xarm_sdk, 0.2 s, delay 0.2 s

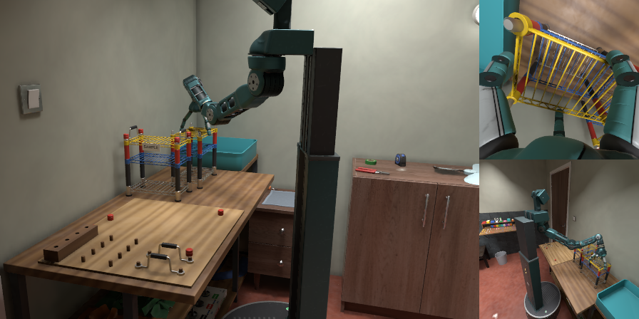R 346 -523 245, -1 -1 -100, 43 90 -1, 148, tips 0 -82 152, 75 43 151, -75 43 151. Base. Camera 228 1478 603, -4 -97 -24, -100 4 2
arm.set_servo_cartesian([346.3, -523.3, 244.9, -179.4, -0.2, 154.8])
arm.set_gripper_position(850)
arm.move_thumb(0.0, -82.3, 151.9)
arm.move_index(75.3, 43.5, 150.6)
arm.move_middle(-74.8, 43.2, 151.4)
base.move(0.0, 0.0, 0.0)

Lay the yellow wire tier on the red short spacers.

arm.set_servo_cartesian([345.6, -523.1, 262.7, -179.3, -0.5, 154.6])
arm.move_thumb(0.0, -90.4, 148.9)
arm.move_index(81.1, 47.0, 146.0)
arm.move_middle(-79.7, 45.7, 148.1)
